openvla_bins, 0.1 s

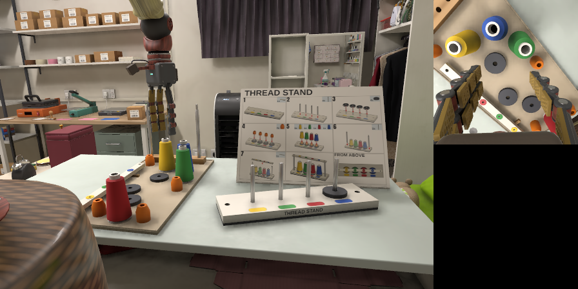R -151 -52 891, 4 97 24, 60 17 -78, 72. Base. Camera 1142, -3 -97 -25

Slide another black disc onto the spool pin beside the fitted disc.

122 144 135 128 128 128 138 128 128 128
